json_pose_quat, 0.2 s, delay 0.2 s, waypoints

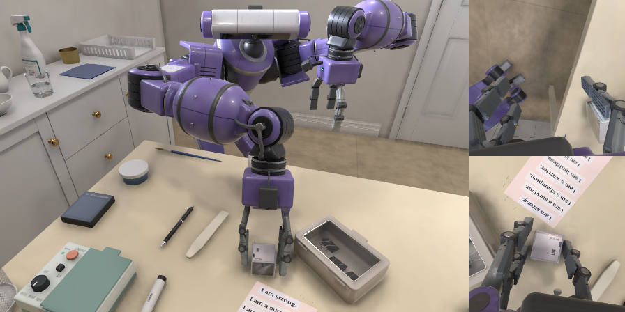R 797 -325 795, 34 -22 -91, -53 -85 0, 58. L 536 50 894, 0 0 -100, 92 -39 0, 112. Camera 1108 -546 1274, -74 38 -55, 46 89 0
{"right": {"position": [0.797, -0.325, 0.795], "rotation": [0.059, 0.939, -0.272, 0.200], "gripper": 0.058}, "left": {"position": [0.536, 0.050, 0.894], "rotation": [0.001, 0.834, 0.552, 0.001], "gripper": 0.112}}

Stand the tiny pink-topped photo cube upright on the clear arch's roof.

{"right": {"position": [0.798, -0.325, 0.800], "rotation": [0.057, 0.940, -0.272, 0.198], "gripper": 0.042}, "left": {"rotation": [0.002, 0.831, 0.556, 0.000]}}
